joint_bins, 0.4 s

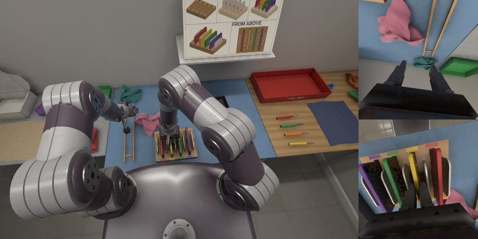R joints -38 46 26 100 1 8 33, 336 28 871, 0 1 -100, -8 100 1, 14. L joints 9 -1 80 80 -20 -15 12, 476 233 964, 58 0 -82, 0 100 0, 60. Torso joints 808. Base. Head -3 60. Camera 9 -2 1667, 50 -3 -87, -5 -100 0

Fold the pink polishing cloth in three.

128 115 126 137 127 135 129 39 128 128 128 128 128 128 128 164 128 128 128 128 128 128
